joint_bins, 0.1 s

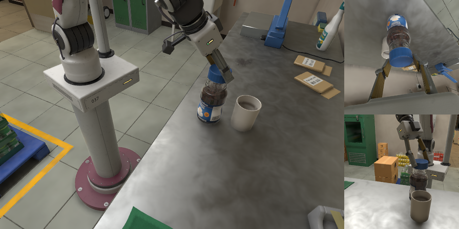R joints 0 17 100 40 52 -83, 568 142 198, 28 51 -81, -88 48 0, 66. Camera 797 -386 539, -44 57 -69, 77 64 4

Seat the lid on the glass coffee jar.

128 128 128 128 128 128 75
